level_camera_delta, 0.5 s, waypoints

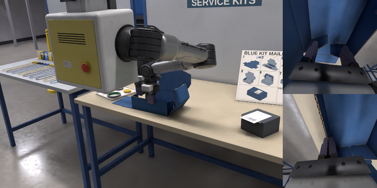R 17 544 1412, 1 100 0, 60 -1 80, 3. L -24 530 1543, -1 100 0, -60 0 -80, 65. Base. Camera 1416, -2 33 94, 100 7 0

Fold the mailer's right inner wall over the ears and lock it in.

R529501478500503501497 L523500486498501500503
